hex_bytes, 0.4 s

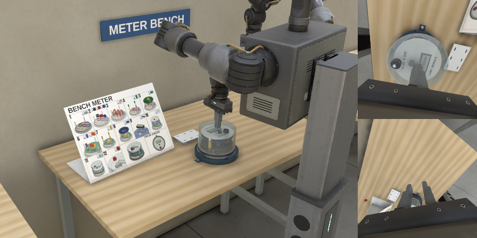R 339 575 1816, 0 100 -1, 99 0 -13, 26. L 170 756 1515, -1 100 1, -60 -1 80, 0. Base. Camera 893, 0 43 90, 100 -1 0

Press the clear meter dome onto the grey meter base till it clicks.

800800800800800800C2B7FE8058748137FF802FFC800800800
